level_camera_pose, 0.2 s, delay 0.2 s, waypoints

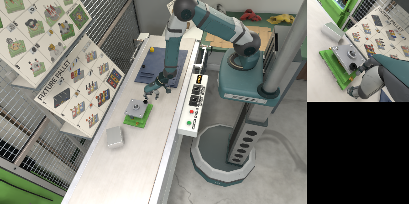R -131 978 774, -6 100 0, -100 -6 4, 23, tips 15 20 125, 15 74 126, 7 43 74. Base. Camera 1077, -10 79 60, 99 12 0
R467745443494600500400494504023t500500500i500500500m500500500 B500500500

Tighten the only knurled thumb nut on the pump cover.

R467745438494600500400494504022 B501500500
